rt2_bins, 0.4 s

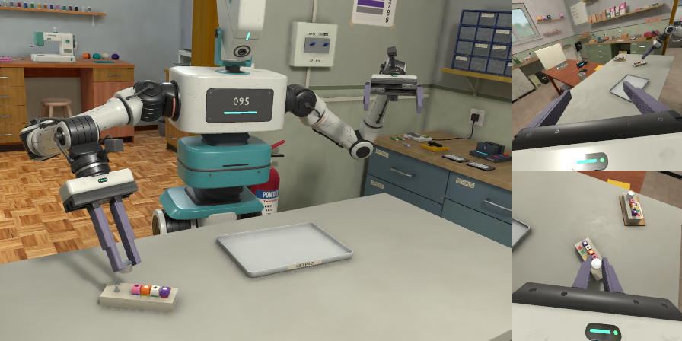R 596 -399 76, 56 23 -80, 39 -92 0, 24. L 358 361 308, 76 -58 -30, -62 -78 -6, 128. Base. Camera 1401 -536 518, -86 41 -30, 41 91 7

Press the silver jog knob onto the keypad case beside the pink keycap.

0 133 116 119 128 128 128 255 128 128 128 128 128 128 0 128 128 128
